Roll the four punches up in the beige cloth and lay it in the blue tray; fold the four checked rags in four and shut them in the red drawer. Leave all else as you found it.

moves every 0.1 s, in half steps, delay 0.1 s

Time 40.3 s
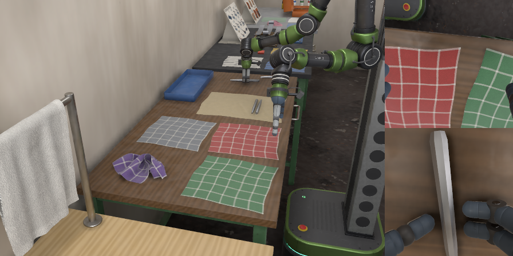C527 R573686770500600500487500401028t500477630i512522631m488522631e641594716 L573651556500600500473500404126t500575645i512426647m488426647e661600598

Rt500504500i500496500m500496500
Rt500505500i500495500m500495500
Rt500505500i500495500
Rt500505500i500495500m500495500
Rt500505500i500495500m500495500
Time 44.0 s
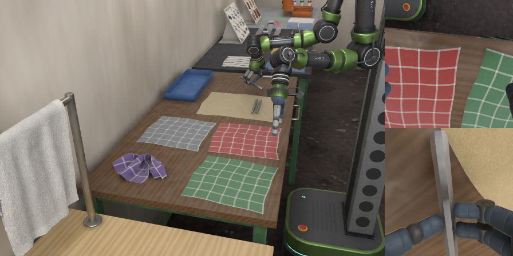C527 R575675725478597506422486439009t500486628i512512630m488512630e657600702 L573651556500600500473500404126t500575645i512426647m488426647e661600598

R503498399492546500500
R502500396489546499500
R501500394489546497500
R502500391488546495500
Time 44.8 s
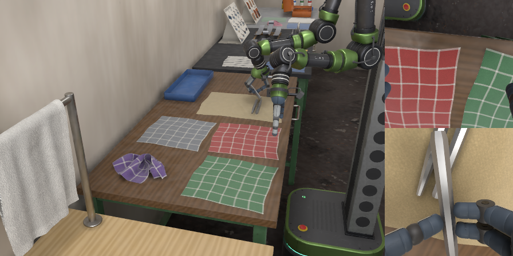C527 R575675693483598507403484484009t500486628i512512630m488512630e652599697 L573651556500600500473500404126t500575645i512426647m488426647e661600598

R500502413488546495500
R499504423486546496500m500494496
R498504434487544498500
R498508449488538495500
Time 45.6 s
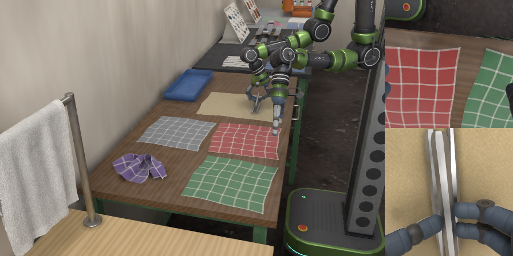C527 R575678674492600503404491525009t500486628i512512630m488512630e644597693 L573651556500600500473500404126t500575645i512426647m488426647e661600598

R500522492495506489500
R499514498
hold
R502502501499500498500
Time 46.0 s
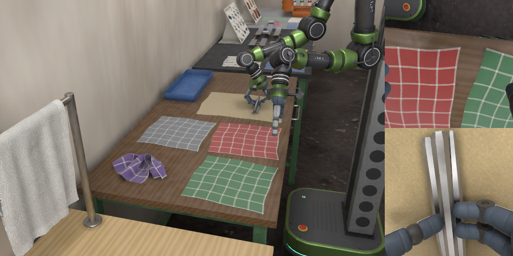C527 R574682672498600501404498528009t500486628i512512630m488512630e638594692 L573651556500600500473500404126t500575645i512426647m488426647e661600598

hold
R502498499
hold
R502498499t500505498i500496498m500495498
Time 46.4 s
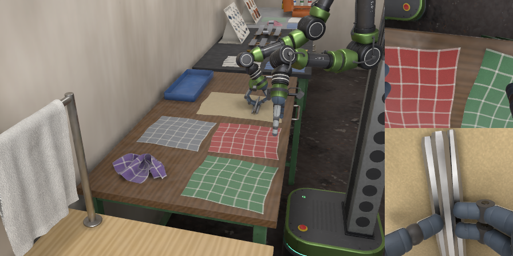C527 R574682672498600501404498528009t500486628i512512630m488512630e637594692 L573651556500600500473500404126t500575645i512426647m488426647e661600598

Rt500502499i500498499m500498499
Rt500499500i500501500m500501500
Rt500498500i500502500m500502500
Rt500497500i500504500m500503500
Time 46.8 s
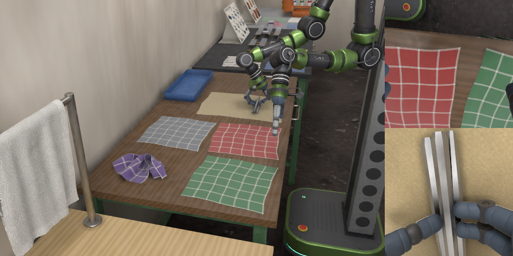C527 R574682672498600501404498528011t500485629i512513630m488513630e637594692 L573651556500600500473500404126t500575645i512426647m488426647e661600598

Rt500492500i500508500m500508500
R502500501
Rt500495500i500506500m500506500
hold
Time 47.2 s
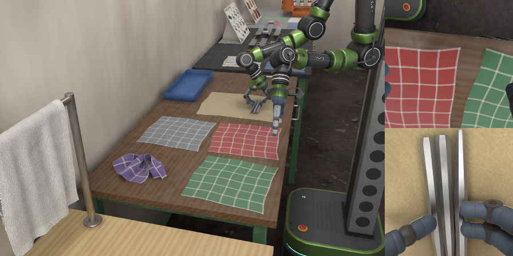C527 R574682672498600501404498528024t500478629i512520630m488520630e637594692 L573651556500600500473500404126t500575645i512426647m488426647e661600598

hold
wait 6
R502490501501498504500
R502482501503496510500
R505470503505492517500
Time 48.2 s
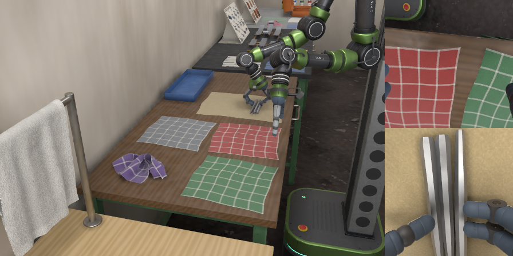C527 R574682672498600501404498528027t500478629i512522630m488522630e638595692 L573651556500600500473500404126t500575645i512426647m488426647e661600598

R506464507506488521500
R510470514507478519500
R512478521508468514500
R519486536510460507500
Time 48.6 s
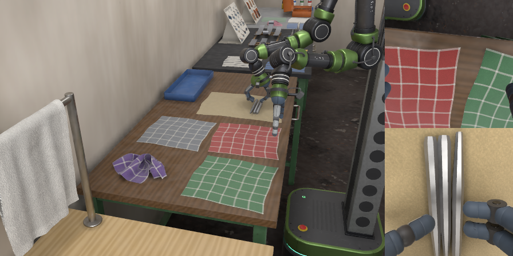C527 R574678673489599503403489523027t500478629i512522630m488522630e645597693 L573651556500600500473500404126t500575645i512426647m488426647e661600598

R522490550510456506500
R530492568511454503500
R534494582511454503500
R541496594511454503500
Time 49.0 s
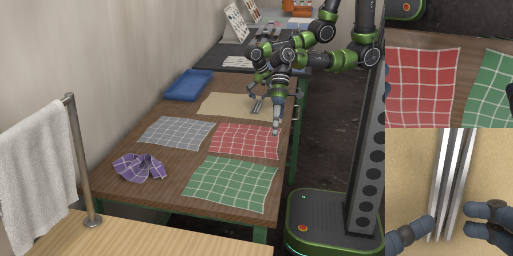C527 R577676679484599505401484500027t500478629i512522630m488522630e651599694 L573651556500600500473500404126t500575645i512426647m488426647e661600598

R546494603511454501500
R548494611511454501500
R550494617511454501500
R553496620513454502500
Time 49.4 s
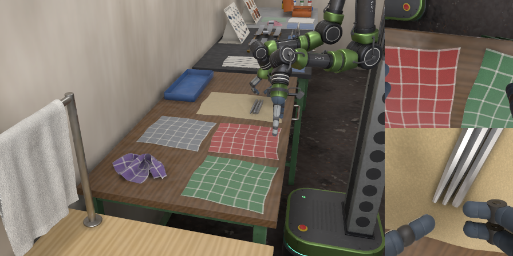C527 R583675694482598506404483476027t500478629i512522630m488522630e660601698 L573651556500600500473500404126t500575645i512426647m488426647e661600598

R553496622513454502500
R552498618513454502500
R552498616513454502500
R548498611510454499500
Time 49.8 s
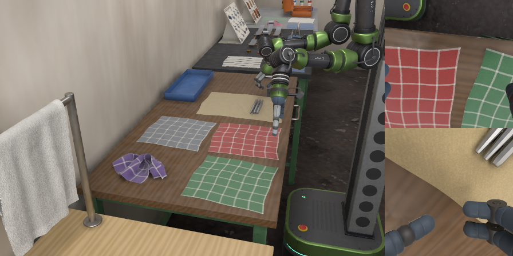C527 R590675712479598506413484452027t500478629i512522630m488522630e672602699 L573651556500600500473500404126t500575645i512426647m488426647e660600598

R547500607510454497500
R544500604506454492500
R543500602506454490500
R543502602505454488500
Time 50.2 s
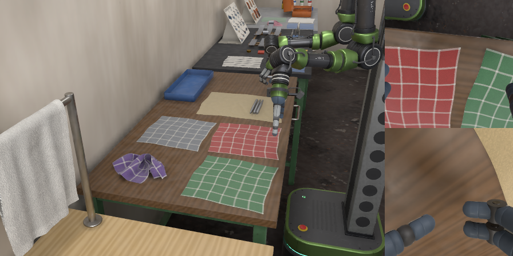C527 R597675729479598504427487432027t500478629i512522630m488522630e679602698 L573651556500600500473500404126t500575645i512426647m488426647e660600598

R542502603505454488500
R542504604503454489500
R545504606503454489500
R545506606503454489500
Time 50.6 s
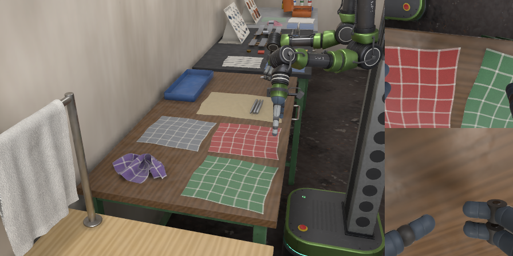C527 R604675744484599501445492417027t500478629i512522630m488522630e681601696 L573651556500600500473500404126t500575645i512426647m488426647e660600598

R545506606505454488500
R543506608505454488500
R543506608505454488500
R544506610505454488500
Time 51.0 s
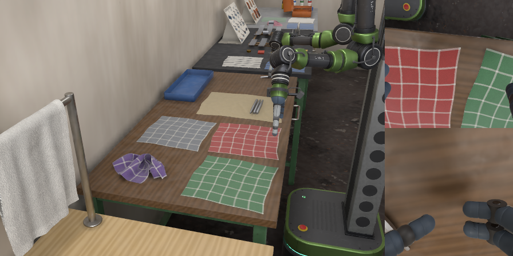C527 R611676760491600499467496406027t500478629i512522630m488522630e679602696 L573651556500600500473500404126t500575645i512426647m488426647e660600598

R545508606505456488500
R539508595503462489500
R532506576504470491500
R520502550503480495500
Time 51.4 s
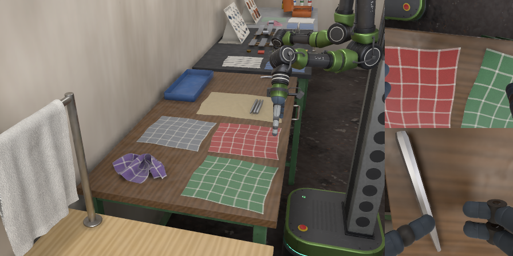C527 R617677776498600499490498401027t500478629i512522630m488522630e675602698 L573651556500600500473500404126t500575645i512426647m488426647e660600598

R511500526
hold
hold
hold
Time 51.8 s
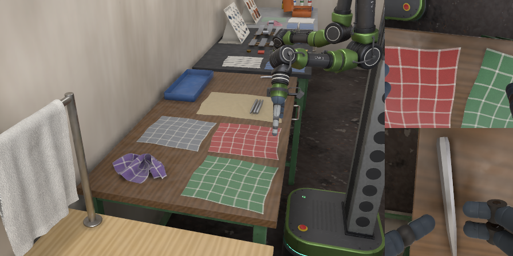C527 R620678783500600499498499400027t500478629i512522630m488522630e673602700 L573651556500600500473500404126t500575645i512426647m488426647e660600598

hold
R502506499
R501512498
R501520498
R499526498
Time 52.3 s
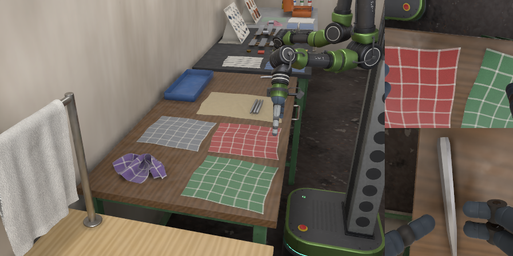C527 R620679783500600500498500400027t500478629i512522630m488522630e673602701 L573651556500600500473500404126t500575645i512426647m488426647e660600598

R499532498
R499534498
R499530498
R501524498
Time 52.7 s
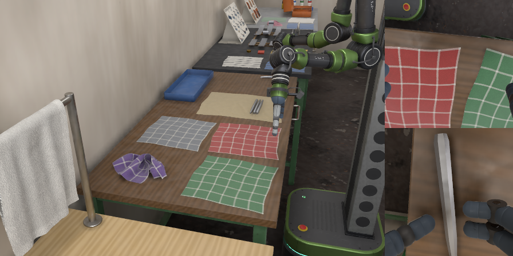C527 R619683782500600500498500400027t500478629i512522630m488522630e672602702 L573651556500600500473500404126t500575645i512426647m488426647e660600598

R501516498
hold
hold
hold
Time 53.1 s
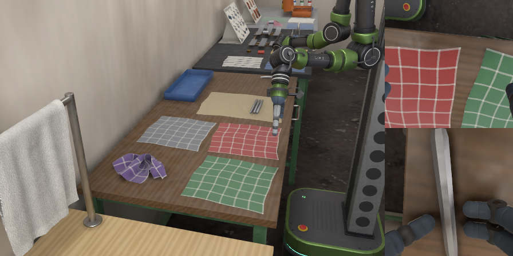C527 R619686782500600500498500400027t500478629i512522630m488522630e671602702 L573651556500600500473500404126t500575645i512426647m488426647e660600598

Rt500503500i500496500m500496500
Rt500504500i500495500m500495500
hold
Rt500504500i500495500m500495500
Rt500504500i500495500m500495500
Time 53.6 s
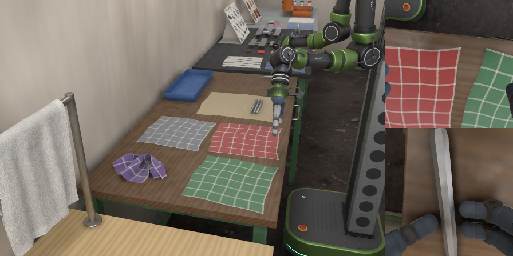C527 R619686782500600500498500400020t500481629i512518630m488518630e671602702 L573651556500600500473500404126t500575645i512426647m488426647e660600598

Rt500504500i500495500
Rt500504501i500495500m500495500
Rt500499501i500495500m500495500
Rt500501500i500499500m500499500
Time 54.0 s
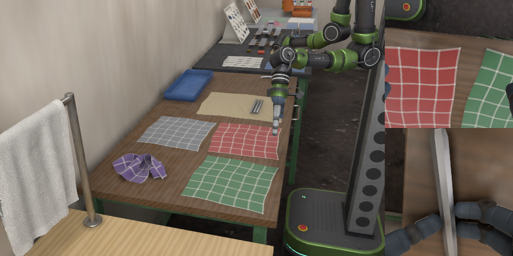C527 R619686782500600500498500400011t500485629i512513631m488513631e671602702 L573651556500600500473500404126t500575645i512426647m488426647e660600598

Rt500503498i500498498m500498498
Rt500507496i500496497m500496497
Rt500508495i500495497m500495497
Ri500494497
Rm500495497
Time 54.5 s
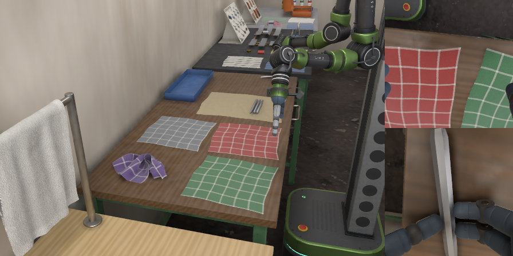C527 R619687782500600500498500400009t500486628i512512630m488512630e671602702 L573651556500600500473500404126t500575645i512426647m488426647e660600598

hold
hold
R502494499
R502488499
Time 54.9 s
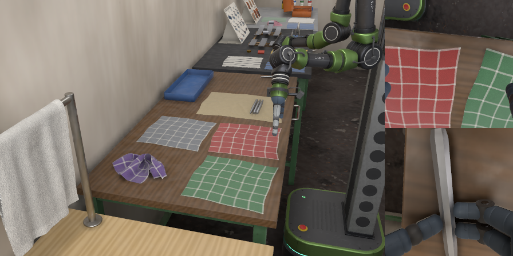C527 R619687782500600500498500400009t500486628i512512630m488512630e671602702 L573651556500600500473500404126t500575645i512426647m488426647e660600598

R502482499
R502476499
R501474498500496500500
R500472494499492498500
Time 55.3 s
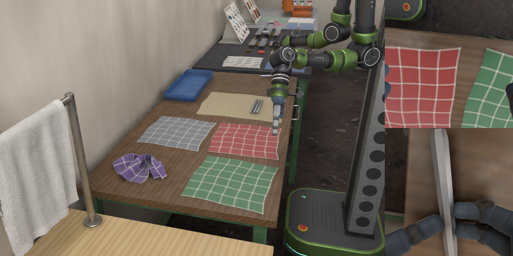C527 R619684782500600500498500400009t500486628i512512630m488512630e672602702 L573651556500600500473500404126t500575645i512426647m488426647e660600598

R496472478499484498500
R491470461499476496500
R484472436497470497500
R477472413497468497500
